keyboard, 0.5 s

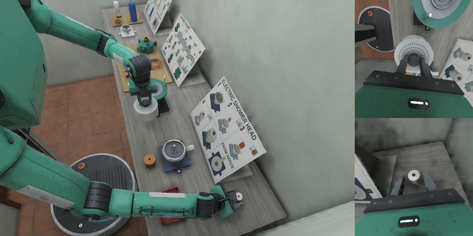R 276 875 227, 78 56 29, 36 -1 -93, 51. L -129 693 598, 0 100 -1, 98 0 19, 33. Base. Camera 915, 2 81 59, 100 -3 0

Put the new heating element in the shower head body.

R> d23 f17 w7 L> x33
